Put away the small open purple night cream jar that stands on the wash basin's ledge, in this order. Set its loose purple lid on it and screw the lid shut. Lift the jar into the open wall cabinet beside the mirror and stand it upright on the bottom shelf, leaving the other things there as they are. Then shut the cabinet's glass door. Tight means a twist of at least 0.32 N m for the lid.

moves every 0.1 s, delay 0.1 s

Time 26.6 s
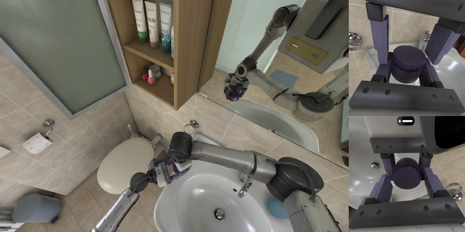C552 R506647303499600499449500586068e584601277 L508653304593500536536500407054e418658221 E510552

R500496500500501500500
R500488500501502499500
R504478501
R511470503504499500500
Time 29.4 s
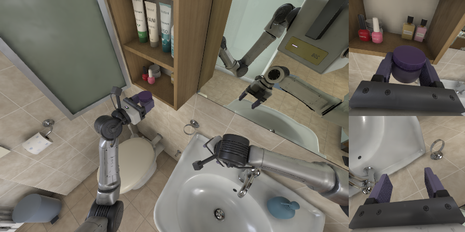C552 R541629311496593537437469571068e617588261 L474597354563505578578500437054e440650258 E510552

L507500507
L515500516
L522499524
L525500528
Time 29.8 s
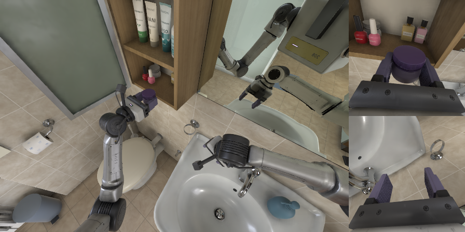C552 R541629311496593537437469571068e617588261 L478597359563505578578500437054e442649260 E510552

L525501528
L523501527
L520501525
L517502521e507489513
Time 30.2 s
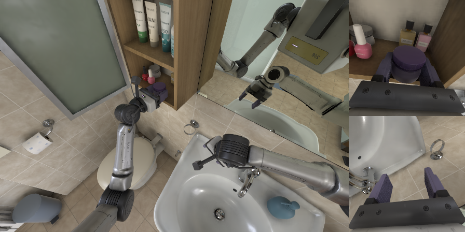C552 R541629311496593537437469571068e617588261 L487597369563505578578500437054e449644268 E510552

L512503515
L507504509
L503506504
L501507501
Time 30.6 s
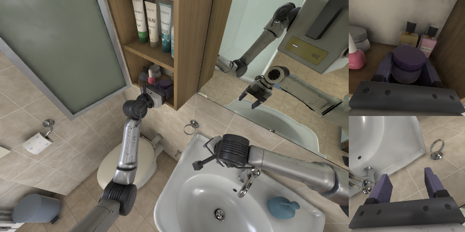C552 R541630311496593537437469571068e617588261 L492599376563505578578500437054e452640272 E510552

L500505500
hold
R500500500
hold
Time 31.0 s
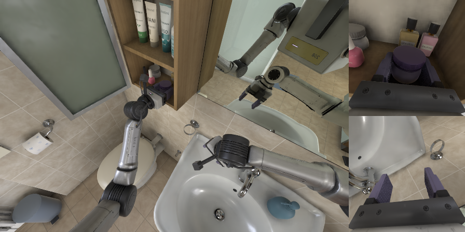C552 R541630311496593537437469571068e617588261 L492600376563505578578500437054e452641271 E510552

L500501500500500500514
hold
hold
hold
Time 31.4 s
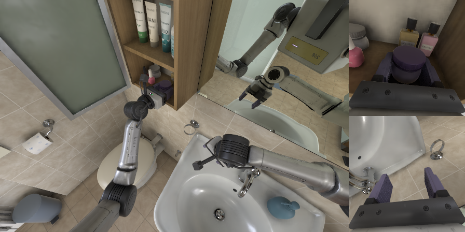C552 R541630311496593537437469571068e617588261 L492600376563505578578500437054e452641271 E510552

hold
hold
L499500499
L493499491
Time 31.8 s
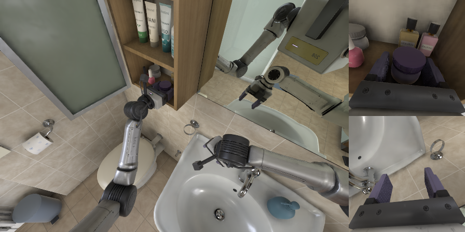C552 R541630311496593537437469571068e617588261 L492600376563505578578500437068e452641271 E510552

L485498482
L477498472
L471498466500500500460
L466498462500500500460e475518475
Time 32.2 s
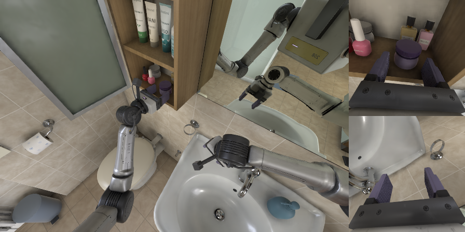C552 R541630311496593537437469571068e617588261 L485600367562505578578500437068e449644267 E510552

L462498460500501500460e469516475
L457499463500502500500e464513476
L454500467500503500460
L451501472501504500460
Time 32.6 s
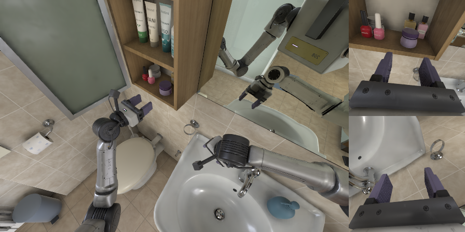C552 R541630311496593537437469571068e617588261 L469599351564505577577500436052e437651256 E510552

L449501475501504500460
L447501477500504499462
L448502477500505499500
L448502477501505500500
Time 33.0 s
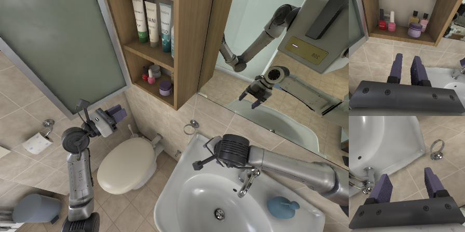C552 R541630311496593537437469571068e617588261 L448600341568505573573500432016e420653247 E510552

L448502477500504500500
L448501478500504500500
L449502478500505500500
L449502477500504500500
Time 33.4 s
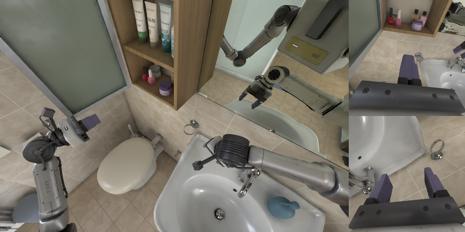C552 R541630311496593537437469571068e617588261 L429600332572504569570500428000e405651238 E510552

L449502477500504499500
L452502479501504499500
L458501482501504500500e485494491
L470501487
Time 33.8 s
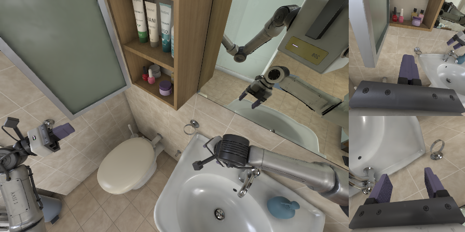C552 R541630311496593537437469571068e617588261 L405601321576503564564500423000e394648230 E510552

L482501492
L492501497
hold
hold
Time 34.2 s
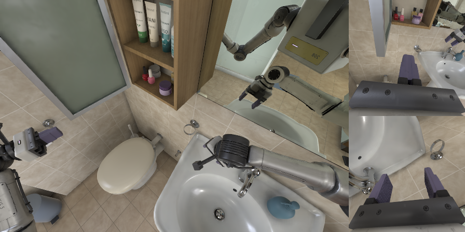C552 R541630311496593537437469571068e617588261 L398601318577503563563500423000e391647228 E510552

hold
L492500508500501500500
L483500517
L473500528
L469500536
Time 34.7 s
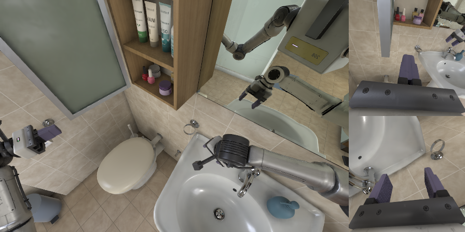C552 R541630311496593537437469571068e617588261 L396601320578503563563500422000e389645231 E510552

L473500542e488480536
L484500545e494481538
L506500542e503488532
L527500532499499500500e511498522
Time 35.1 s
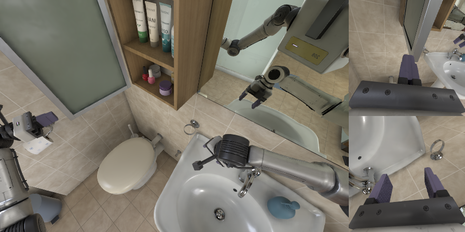C552 R541630311496593537437469571068e617588261 L385601336578503562562500422000e384637245 E510552

L540501510e516510504
L543501488e517518487
L542501474e516521476
L542501470e516521474
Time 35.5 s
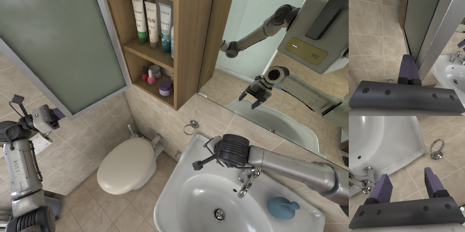C552 R541630311496593537437469571068e617588261 L398601344578504563563500422000e389639248 E510552

L543500472e517519476
L544500476e518517480
L546500479
L547500482
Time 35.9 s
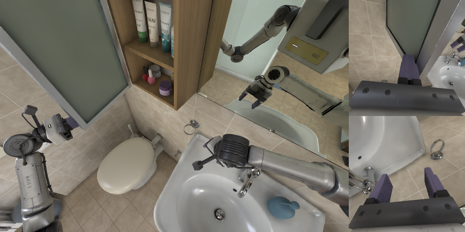C552 R541630311496593537437469571068e617588261 L416601332577504563563500423000e396647239 E510552

L548500486
L549500490e524511497
L550500495
L551499499
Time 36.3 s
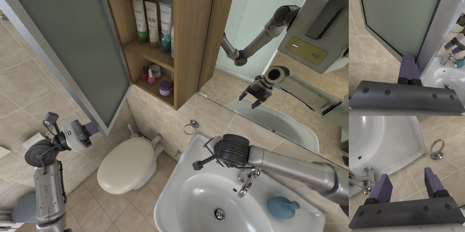C552 R541630311496593537437469571068e617588261 L434601327577504563563500423000e405652235 E510552

L548499503
L545500505
L542500508
L540500511
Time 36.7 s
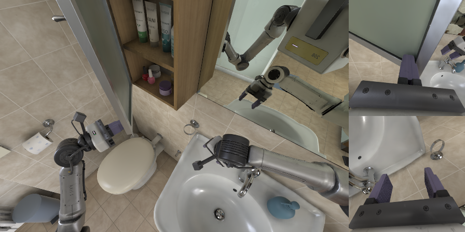C552 R541630311496593537437469571068e617588261 L457601327578504563563500422000e416655238 E510552

L537500513
L533500514
L529500514
L527500515
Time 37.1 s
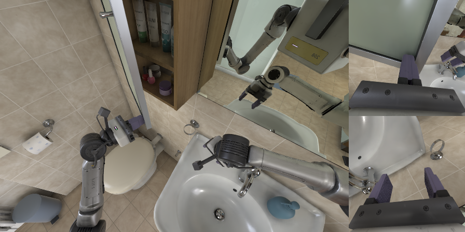C552 R541630311496593537437469571068e617588261 L472601332578504563563500422000e427655244 E510552

L524500514
L521500514
L518501514
L517500514
